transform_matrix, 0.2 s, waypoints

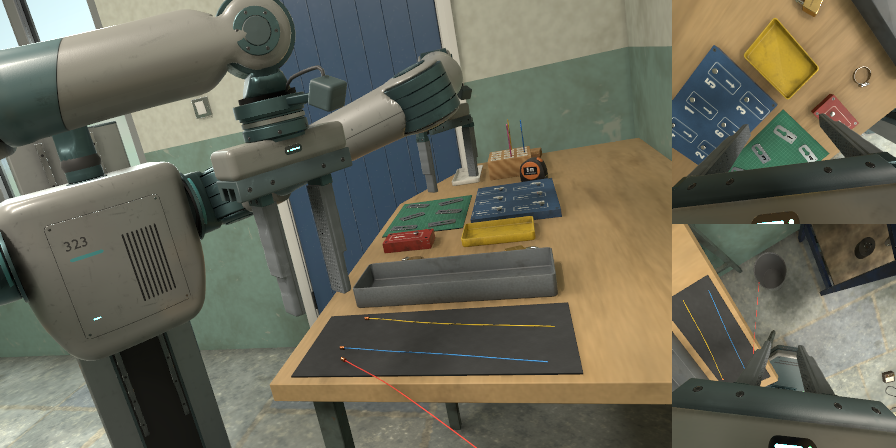R 599 113 989, 0 0 -100, 3 -100 0, 49. L 199 737 924, -1 -1 -100, 0 -100 1, 128. Camera 1046 -113 1185, -83 50 -25, 55 80 -22
right matrix: 1.000 0.025 0.005 0.599 0.025 -1.000 -0.004 0.113 0.005 0.004 -1.000 0.989; gripper: 0.049
left matrix: 1.000 0.000 -0.005 0.199 -0.001 -1.000 -0.010 0.737 -0.005 0.010 -1.000 0.924; gripper: 0.128

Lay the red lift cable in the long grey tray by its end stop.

right matrix: 0.999 0.051 0.005 0.540 0.051 -0.999 0.004 0.148 0.005 -0.004 -1.000 0.954; gripper: 0.032
left matrix: 1.000 -0.001 -0.001 0.185 -0.001 -1.000 -0.001 0.802 -0.001 0.001 -1.000 0.932
